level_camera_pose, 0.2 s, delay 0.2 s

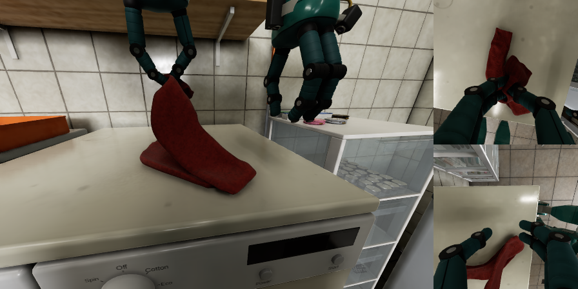R 110 16 230, 1 100 0, 20 0 -98, 45, tips 0 -32 146, 12 31 147, -12 30 146. L -86 -32 270, -3 97 24, 94 -5 34, 0, tips 0 9 145, 12 -3 147, -12 -3 146. Base. Head -10 18. Camera 120, 0 31 95, 100 0 0
R527504307501600500520500402045t500500500i500500500m500500500 L479492317497597524594495534000t500500500i500500500m500500500 B500500500 E500500

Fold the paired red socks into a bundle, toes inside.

Ri500499500 L478492318t500474484i500524486m500519489
